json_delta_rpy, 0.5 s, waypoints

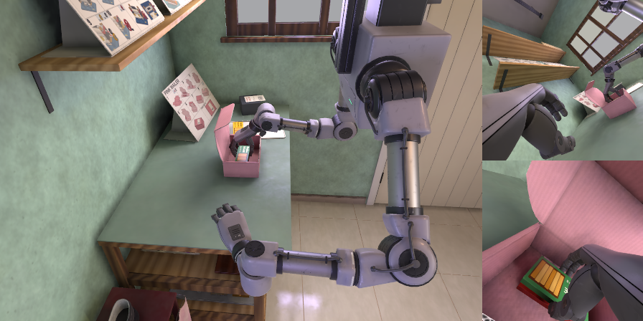R 420 -294 847, 0 0 -100, 100 -3 0, 51, tips 15 13 124, 23 79 125, 5 79 125, -14 79 122, -34 73 110. L 419 242 972, 33 -72 -62, -26 56 -79, 36, tips 15 -21 124, 23 -72 125, 5 -73 125, -13 -73 122, -34 -73 109. Base. Camera 326 886 1653, 7 -81 -58, -100 -6 -4

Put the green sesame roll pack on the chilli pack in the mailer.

{"right": {"position": {"x": 0.0, "y": -0.4, "z": -10.7}, "rotation": {"roll": 0.0, "pitch": -0.2, "yaw": 0.0}, "grip": 0.54, "thumb": {"thumb_x": 0.0, "thumb_y": -1.3, "thumb_z": 0.1}, "index": {"index_x": 0.0, "index_y": 1.2, "index_z": 0.1}, "middle": {"middle_x": 0.0, "middle_y": 1.1, "middle_z": 0.1}, "ring": {"ring_x": 0.0, "ring_y": 1.0, "ring_z": 0.0}, "little": {"little_x": 0.0, "little_y": 1.0, "little_z": 0.0}}, "left": {"position": {"x": 0.4, "y": 0.4, "z": 0.2}, "thumb": {"thumb_x": 0.1, "thumb_y": 0.2, "thumb_z": 0.0}, "index": {"index_x": -0.5, "index_y": 0.1, "index_z": 0.0}, "ring": {"ring_x": 0.5, "ring_y": -0.1, "ring_z": 0.0}, "little": {"little_x": 0.1, "little_y": 0.3, "little_z": 0.0}}, "base": {"forward": 0.1, "left": -0.7, "turn_left": 0.0}}
